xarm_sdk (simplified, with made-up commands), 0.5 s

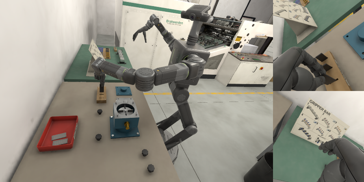R 334 -387 364, 0 0 -100, 100 0 0, 96, tips 15 -12 123, 21 106 124, 4 106 125, -13 107 122, -28 104 102. L 580 111 126, 0 0 -100, -24 97 0, 0, tips 15 -39 124, 24 -53 126, 7 -54 125, -10 -43 56, -22 -42 51. Base. Camera 373 945 641, -5 -84 -54, -99 -2 13
right.set_servo_cartesian([333.5, -386.6, 364.4, -179.8, 0.0, 90.0])
right.set_gripper_position(850)
right.move_thumb(15.0, -12.0, 123.1)
right.move_index(21.1, 105.6, 124.2)
right.move_middle(4.0, 106.3, 125.3)
right.move_ring(-12.5, 106.7, 121.6)
right.move_little(-28.1, 104.4, 102.2)
left.set_servo_cartesian([580.3, 110.5, 126.0, 180.0, 0.0, -166.2])
left.set_gripper_position(0)
left.move_thumb(14.9, -39.1, 124.2)
left.move_index(23.8, -52.7, 126.1)
left.move_middle(6.6, -53.7, 125.0)
left.move_ring(-9.9, -43.2, 55.6)
left.move_little(-22.1, -42.2, 50.5)
base.move(0.0, 0.0, 0.0)

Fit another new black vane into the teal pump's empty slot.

right.set_servo_cartesian([332.6, -385.3, 365.1, -179.9, 0.0, 90.0])
left.set_servo_cartesian([513.8, 208.0, 218.1, 180.1, 0.0, -136.1])
left.move_thumb(16.3, -53.6, 119.2)
left.move_index(21.7, -44.2, 123.0)
left.move_middle(5.5, -47.0, 121.9)
left.move_ring(-10.0, -43.4, 55.6)
left.move_little(-21.8, -42.2, 50.5)
base.move(0.0, -0.1, 0.0)
